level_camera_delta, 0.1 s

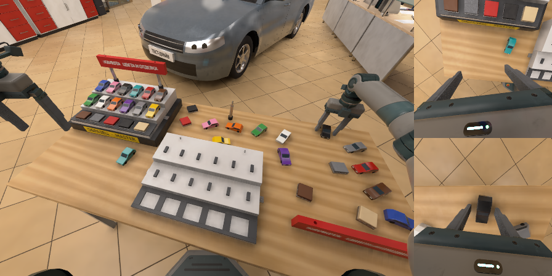R 599 580 569, 0 100 0, 92 0 -40, 70. L -519 358 371, 0 100 0, 100 0 0, 128. Base. Head 0 48. Camera 597, 0 75 67, 100 0 0

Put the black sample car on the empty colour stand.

R500500499500500500462 L500500500 B500500500 E499500
